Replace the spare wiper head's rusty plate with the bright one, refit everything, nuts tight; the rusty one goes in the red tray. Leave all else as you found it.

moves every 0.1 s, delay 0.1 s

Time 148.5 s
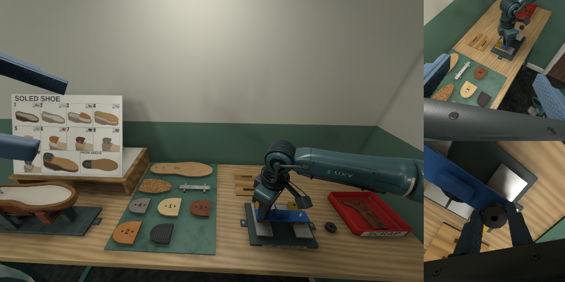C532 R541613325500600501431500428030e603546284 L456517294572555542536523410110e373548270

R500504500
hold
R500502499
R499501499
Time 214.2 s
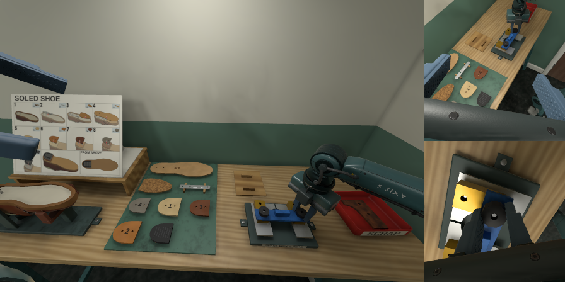C532 R569615325500600501548501412029e618557268 L456516294572555543536523410110e373547270

R500500500500511501500
R500500500501508501516
hold
hold
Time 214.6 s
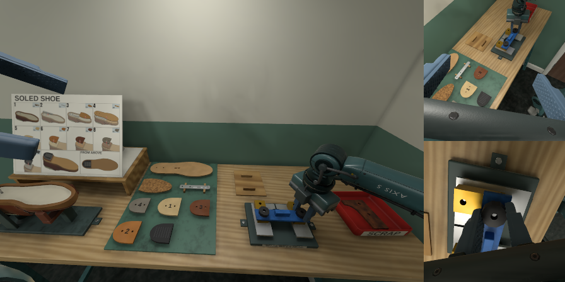C532 R569615325500600501536501407033e618558268 L456516294572555543536523410110e373547270

R500500500
hold
hold
R500492500
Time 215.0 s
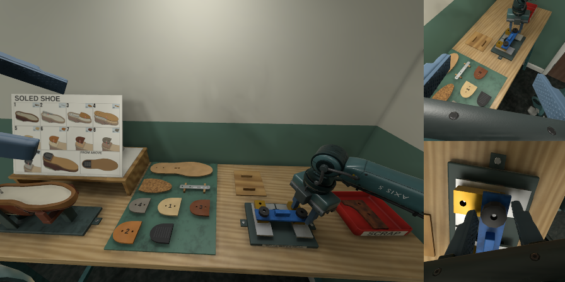C532 R569615325500600501534501406045e618558267 L456516294572555543536523410110e373547270

R500484500500498500540
R497479500504489499540
R494479499509478497540
R488479497514468495540
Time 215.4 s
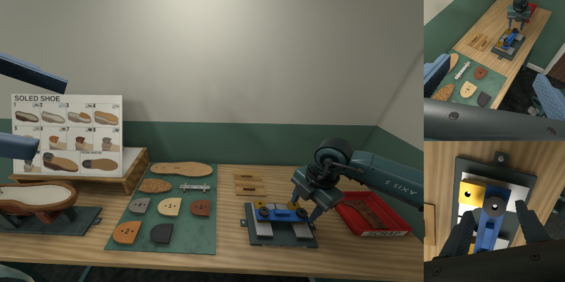C532 R568609324500600505544505410059e619556267 L456516294572555542536523410110e373547270

R482480494516462493540
R479482493517459490538
R478482493517460487500e505489496
R480481493516463485500
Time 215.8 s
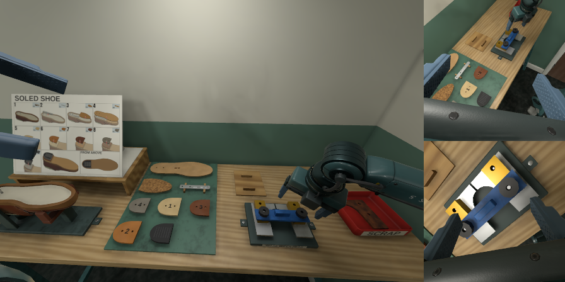C532 R561600322502595530586514451095e622552264 L456516294572555542536523410110e373547270

R483480495514466485500
R489482497510476488500
R495486498506487493500
R499491500503494497500
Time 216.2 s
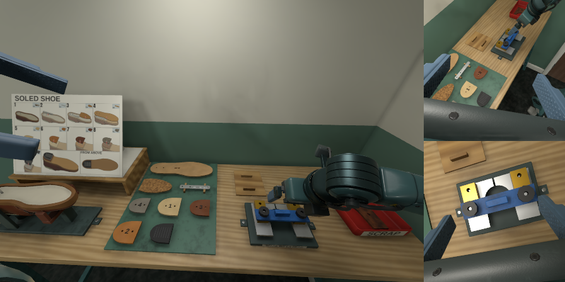C532 R555593320502587548600501493110e622548264 L456517294572555542536523410110e373548271

R500496500
hold
hold
hold
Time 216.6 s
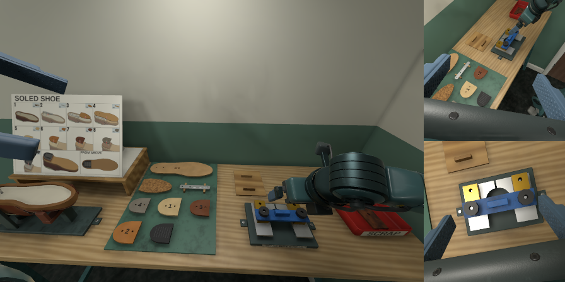C532 R554591320502587550600500496110e623547264 L456517294572555542536523410110e373548270

hold
hold
hold
hold
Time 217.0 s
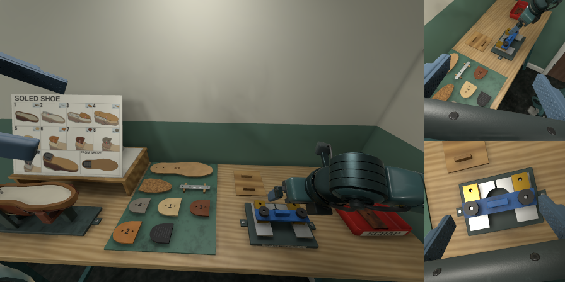C532 R554591320502587550600500496110e623547264 L456517294572555542536523410110e373548270

hold
hold
hold
hold
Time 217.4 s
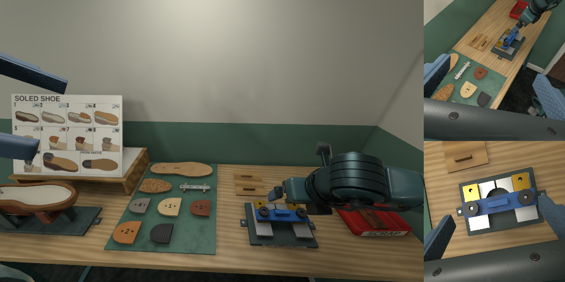C532 R554591320502587550600500496110e623547264 L456517294572555542536523410110e373548270

done
